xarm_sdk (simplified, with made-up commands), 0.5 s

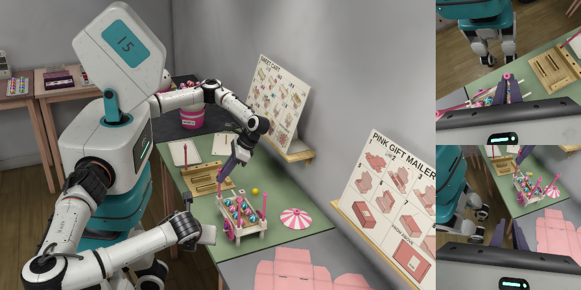R 345 -201 212, 3 65 -76, 100 -4 0, 20. L 377 153 179, -49 -6 -87, -13 99 0, 8. Base. Camera 481 -1050 1054, -8 85 -52, 99 10 1
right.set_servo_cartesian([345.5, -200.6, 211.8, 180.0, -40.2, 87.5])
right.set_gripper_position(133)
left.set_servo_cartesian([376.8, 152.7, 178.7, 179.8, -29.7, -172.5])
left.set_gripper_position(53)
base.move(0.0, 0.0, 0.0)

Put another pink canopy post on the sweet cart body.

right.set_servo_cartesian([346.3, -200.6, 212.0, 180.0, -40.2, 87.5])
left.set_servo_cartesian([375.3, 153.5, 161.0, 179.8, -29.7, -172.5])
left.set_gripper_position(0)
base.move(-0.1, 0.0, 0.0)
